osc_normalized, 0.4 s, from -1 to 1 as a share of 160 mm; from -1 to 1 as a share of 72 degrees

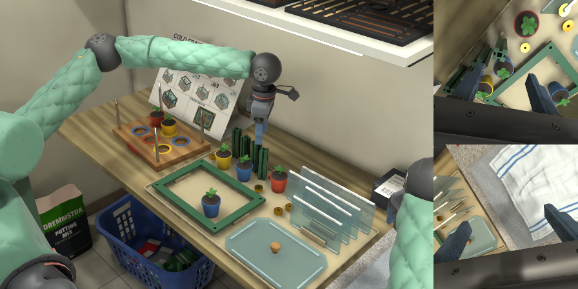R 679 -559 247, 31 14 -94, -27 -94 -23, 110. L 816 -2 176, -1 0 -100, -83 -56 0, 63. Base. Camera -43 -835 920, 53 64 -55, 77 -64 0

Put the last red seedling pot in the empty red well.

[0.000, -0.003, -0.001, 0.000, 0.000, 0.000, -1.00, 0.070, -0.383, -0.267, -0.002, -0.001, -0.011, -0.15, 0.000, 0.000, 0.000]
